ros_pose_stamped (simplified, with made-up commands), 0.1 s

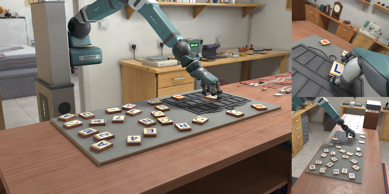R 353 -651 54, 31 0 -95, -1 -100 0, 35, tips 16 12 125, 15 79 126, 6 45 63. Base. Camera -551 -1449 384, 56 79 -27, 82 -58 -1
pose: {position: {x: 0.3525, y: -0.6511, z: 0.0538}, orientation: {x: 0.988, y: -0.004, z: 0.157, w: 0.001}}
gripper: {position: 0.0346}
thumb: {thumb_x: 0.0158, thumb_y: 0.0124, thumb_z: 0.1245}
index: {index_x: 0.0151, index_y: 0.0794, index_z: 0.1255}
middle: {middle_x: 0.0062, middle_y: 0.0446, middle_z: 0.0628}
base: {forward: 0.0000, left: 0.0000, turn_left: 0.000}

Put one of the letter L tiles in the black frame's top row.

pose: {position: {x: 0.3506, y: -0.6517, z: 0.0510}, orientation: {x: 0.981, y: -0.042, z: 0.191, w: 0.011}}
gripper: {position: 0.0193}
thumb: {thumb_x: 0.0158, thumb_y: 0.0204, thumb_z: 0.1235}
index: {index_x: 0.0161, index_y: 0.0713, index_z: 0.1246}
middle: {middle_x: 0.0063, middle_y: 0.0446, middle_z: 0.0627}
base: {forward: -0.0001, left: 0.0000, turn_left: 0.000}
